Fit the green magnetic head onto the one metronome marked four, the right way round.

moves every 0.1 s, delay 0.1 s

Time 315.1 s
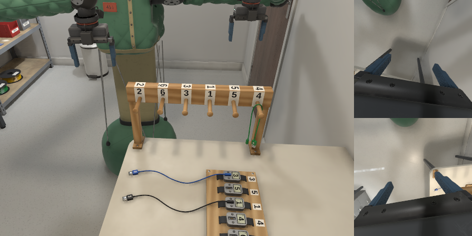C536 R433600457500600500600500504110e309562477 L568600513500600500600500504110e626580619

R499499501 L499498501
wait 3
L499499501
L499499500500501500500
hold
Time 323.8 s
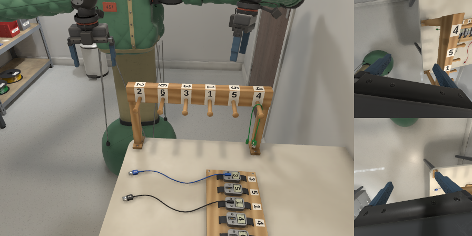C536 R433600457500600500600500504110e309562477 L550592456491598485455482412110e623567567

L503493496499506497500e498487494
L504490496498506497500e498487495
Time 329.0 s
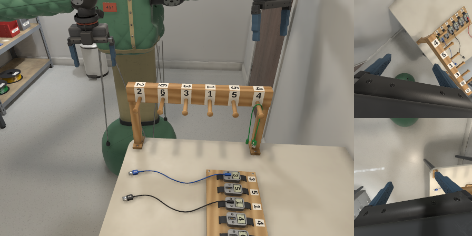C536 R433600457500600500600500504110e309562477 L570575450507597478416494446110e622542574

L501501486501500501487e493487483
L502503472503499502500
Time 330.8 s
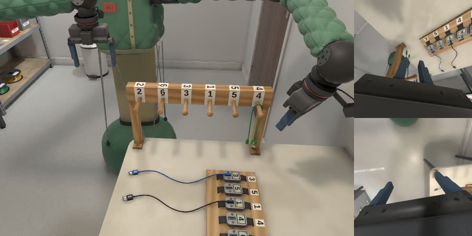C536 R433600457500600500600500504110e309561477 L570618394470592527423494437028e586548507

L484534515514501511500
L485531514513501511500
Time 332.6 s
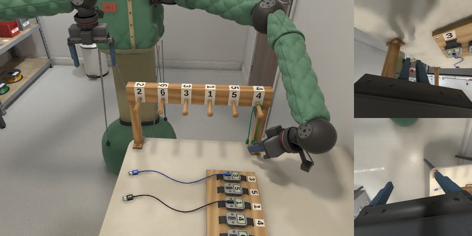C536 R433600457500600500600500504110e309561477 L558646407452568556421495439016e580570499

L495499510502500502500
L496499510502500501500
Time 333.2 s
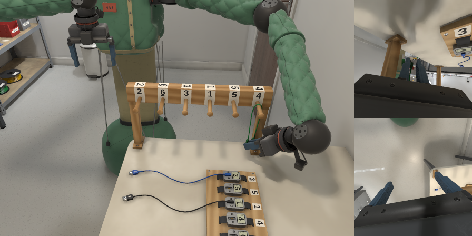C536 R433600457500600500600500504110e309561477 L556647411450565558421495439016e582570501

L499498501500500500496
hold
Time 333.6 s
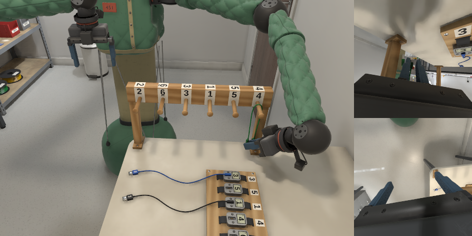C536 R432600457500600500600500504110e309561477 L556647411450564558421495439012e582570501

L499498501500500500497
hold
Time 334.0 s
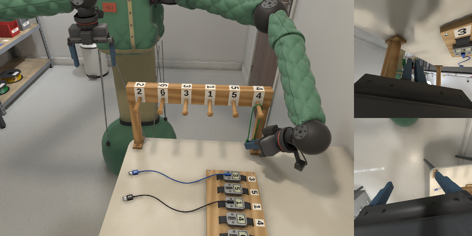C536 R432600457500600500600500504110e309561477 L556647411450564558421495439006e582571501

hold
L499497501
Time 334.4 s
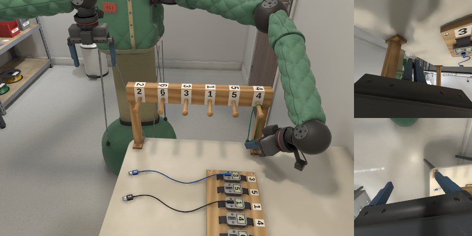C536 R432600457500600500600500504110e309561477 L556647411450564558421495439006e582571501

hold
hold
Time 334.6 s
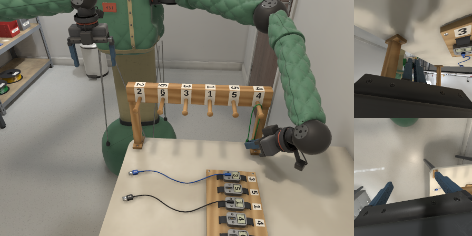C536 R432600457500600500600500504110e309561477 L556647411450564558421495439006e582571501

hold
hold
L499494496499500498500
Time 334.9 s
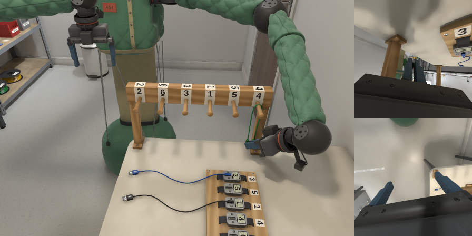C536 R432600457500600500600500504110e309561477 L556647411450564558421495439006e582571501

L498489489498499496500
L496481479497497494500
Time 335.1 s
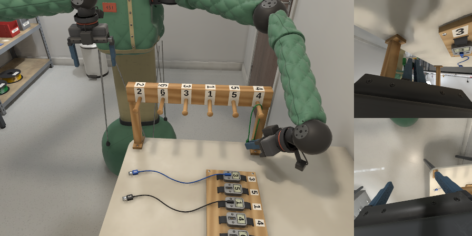C536 R433600457500600500600500504110e309561477 L556645408451566557421496438006e581570499

L496476472496496493500e468496474
L496471470495496492500e465491473
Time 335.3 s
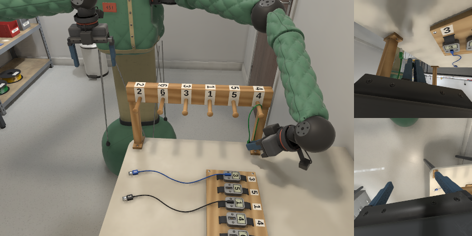C536 R433600457500600500600500504110e309561477 L556641402453570554423498436006e577567496

L497468471495495490500
L497464474494495489500
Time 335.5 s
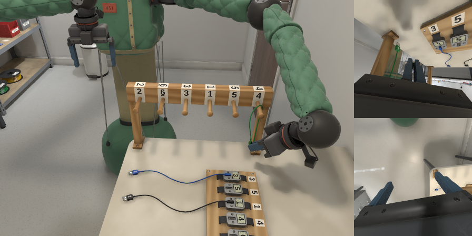C536 R432600457500600500600500504110e309561477 L555634395456575550426501433006e573563493

L497463477493494488500
L498462481493494488500
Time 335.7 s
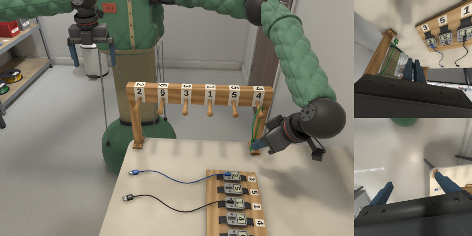C536 R432600457500600500600500504110e309561477 L555627390461581544429504430006e571558492

L497461485493494487500e482478490
L497459490493493486500e488474495
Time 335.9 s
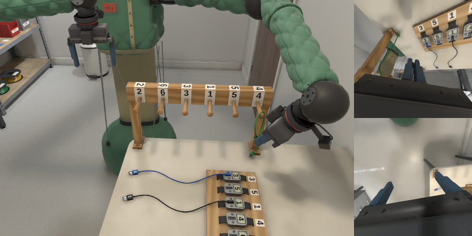C536 R433600457500600500600500504110e309561477 L554619386467586538432507427006e570552492

L498457494493493486500e491472499
L499458497493493487500e493474502
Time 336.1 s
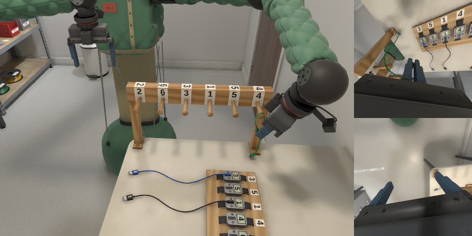C536 R432600457500600500600500504110e309561477 L554610384474591532437510423006e571543495

L499461499493494488500e493477501
L499470500495495491500
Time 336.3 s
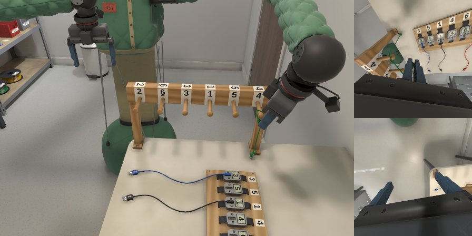C536 R432600457500600500600500504110e309561477 L554602384481595526442511419006e572536497

L499480500497497494500
L499491501
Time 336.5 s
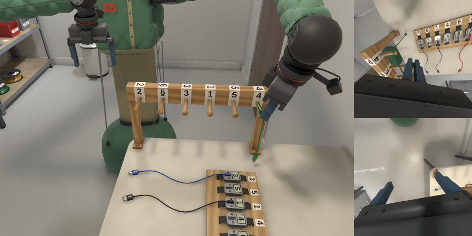C536 R432600457500600500600500504110e309561477 L554598384485596523445512418006e572533498

L499496501
hold
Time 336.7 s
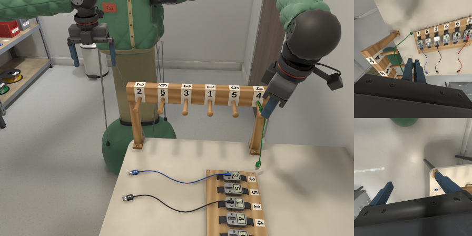C536 R433600457500600500600500504110e309561477 L554597383486596523445512417006e572533498

hold
hold
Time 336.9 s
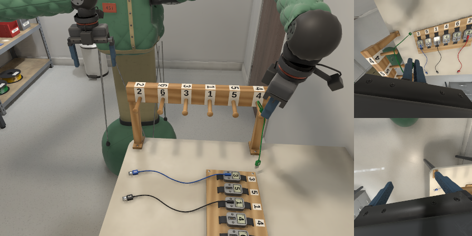C536 R433600457500600500600500504110e309561477 L554597383486596523445512418006e572533498

hold
L499498502
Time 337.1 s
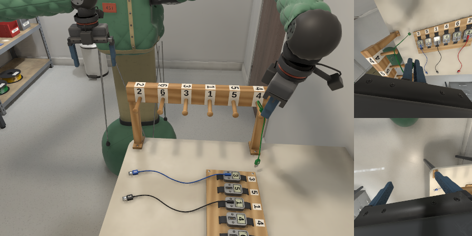C536 R433600457500600500600500504110e309561477 L554597384486596523445512418006e572533499

L499498502
hold
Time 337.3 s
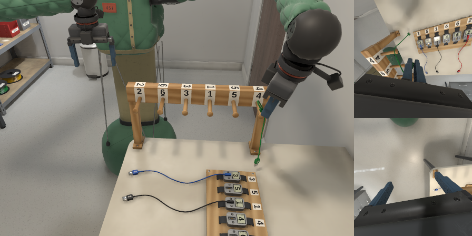C536 R432600457500600500600500504110e309561477 L554597384486596523445512418006e572533499

hold
hold
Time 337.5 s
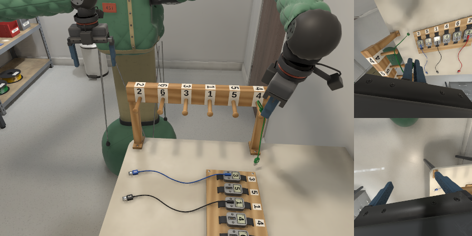C536 R432600457500600500600500504110e309561477 L554597384486596523445512418006e572533499

hold
hold
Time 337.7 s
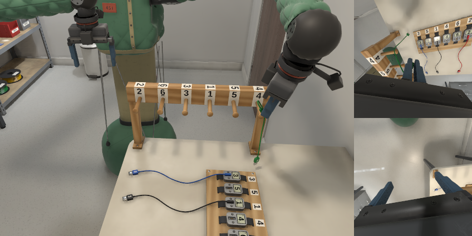C536 R432600457500600500600500504110e309561477 L554597384486596523445512418006e572533499

hold
hold
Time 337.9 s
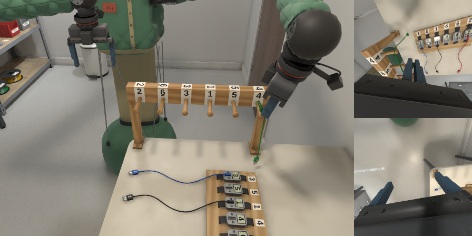C536 R432600457500600500600500504110e309561477 L554597384486596523445512418006e572533499

hold
hold
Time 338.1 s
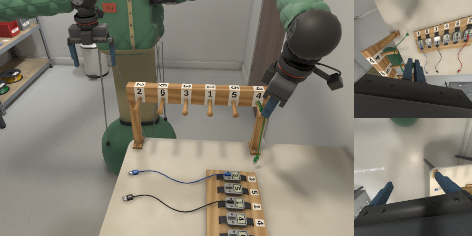C536 R432600457500600500600500504110e309561477 L554597384486596523445512418006e572533499

hold
hold
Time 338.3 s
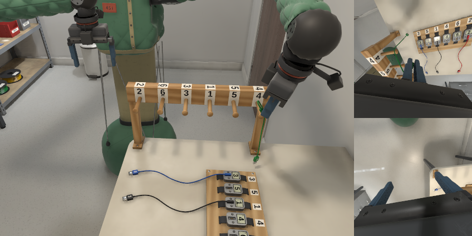C536 R432600457500600500600500504110e309561477 L554597384486596523445512418006e572533499

hold
hold
L503493501499499498500
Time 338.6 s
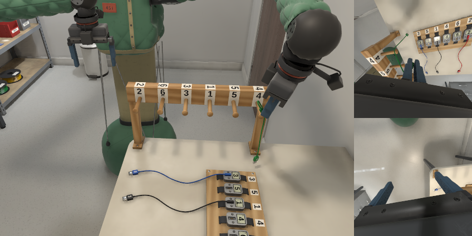C536 R432600457500600500600500504110e309561477 L554597384486596523445512418006e572533499

L509487501498498496500
L515480501496497494500
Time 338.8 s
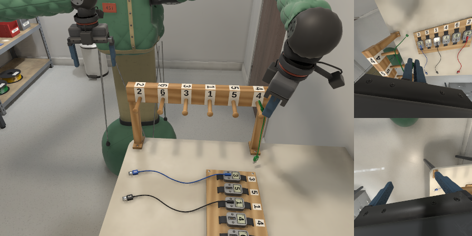C536 R432600457500600500600500504110e309561477 L556595383488597522446512417006e573531499

L520476500496496493500e492494497
L522474500496496493500e490491495
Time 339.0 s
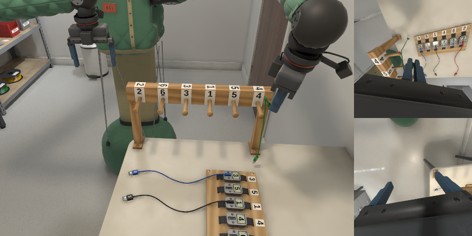C536 R433600457500600500600500504110e309561477 L560591383492598519449512415006e574529501

L521473499496496492500
L517479500497497493500
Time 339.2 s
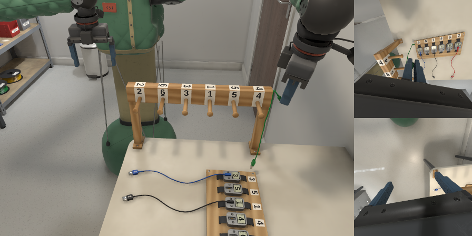C536 R432600457500600500600500504110e309561477 L565585383497599515452512413006e574525503

L512484501498498495500
L506492501
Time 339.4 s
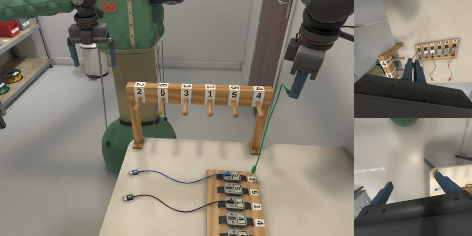C536 R432600457500600500600500504110e309561477 L568582383500599514454513412006e574524503

L501496501499500499500
hold
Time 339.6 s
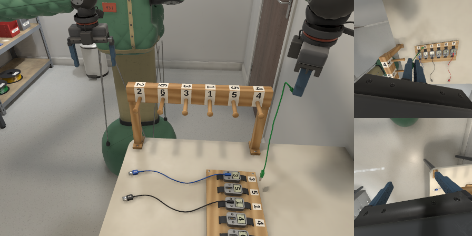C536 R433600457500600500600500504110e309561477 L569582382501599513454512412006e574523504

hold
hold
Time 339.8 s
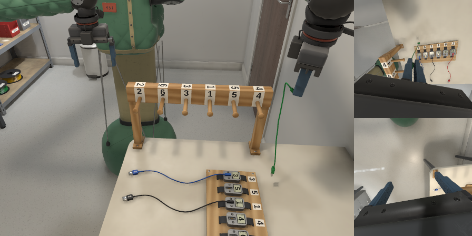C536 R433600457500600500600500504110e309561477 L569582382501599513454512412006e574523504

hold
hold
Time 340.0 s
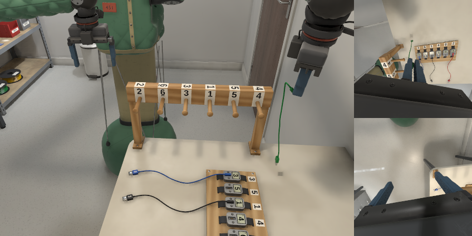C536 R433600457500600500600500504110e309561477 L569582383501599513454512412006e574523504

hold
hold
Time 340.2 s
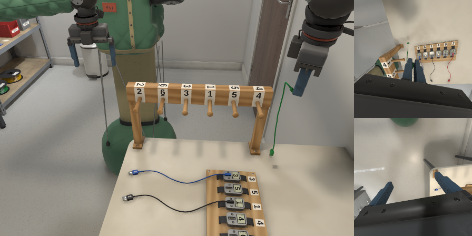C536 R433600457500600500600500504110e309561477 L569582383501599513454512412006e574523504

hold
hold
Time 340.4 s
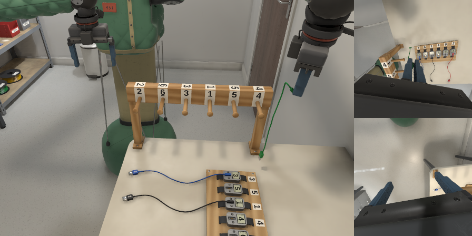C536 R433600457500600500600500504110e309561477 L569582383501599513454512412006e574523504

hold
hold
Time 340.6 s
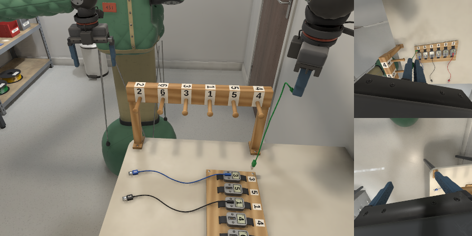C536 R433600457500600500600500504110e309561477 L569582383501599513454512412006e574523504

hold
hold
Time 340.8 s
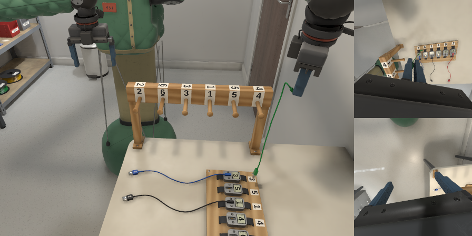C536 R433600457500600500600500504110e309561477 L569582383501599513454512412006e574523504

hold
hold
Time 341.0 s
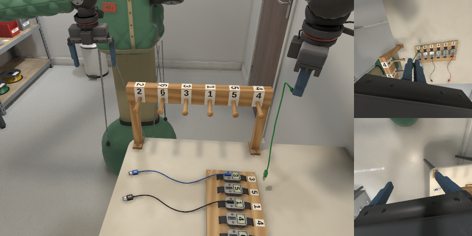C536 R433600457500600500600500504110e309561477 L569582383501599513454512412006e574523504

hold
hold
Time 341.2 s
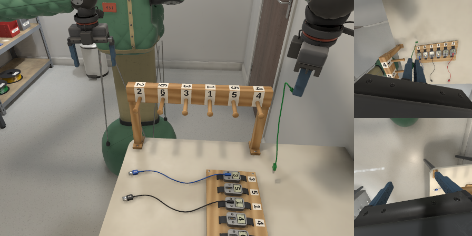C536 R433600457500600500600500504110e309561477 L569582383501599513454512412006e574523504

hold
hold
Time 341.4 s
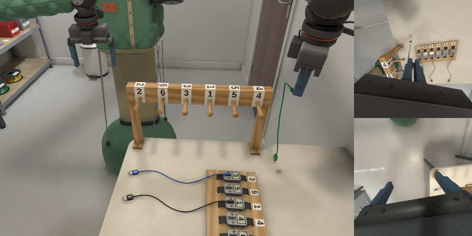C536 R433600457500600500600500504110e309561477 L569582383501599513454512412006e574523504

hold
hold
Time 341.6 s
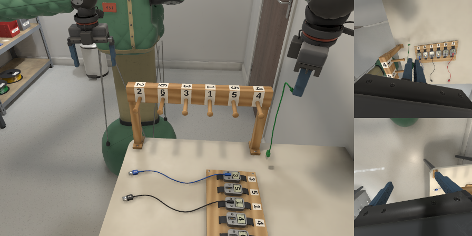C536 R433600457500600500600500504110e309561477 L569582383501599513454512412006e574523504

hold
hold
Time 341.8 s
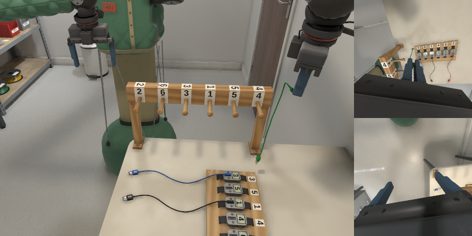C536 R433600457500600500600500504110e309561477 L569582383501599513454512412006e574523504

hold
hold
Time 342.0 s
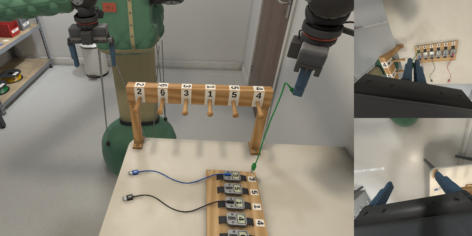C536 R433600457500600500600500504110e309561477 L569582383501599513454512412006e574523504

hold
hold
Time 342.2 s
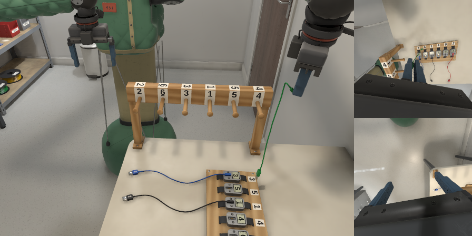C536 R433600457500600500600500504110e309561477 L569582383501599513454512412006e574523504

hold
hold
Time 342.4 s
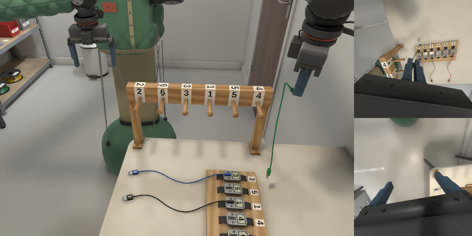C536 R433600457500600500600500504110e309561477 L569582383501599513454512412006e574523504

hold
hold
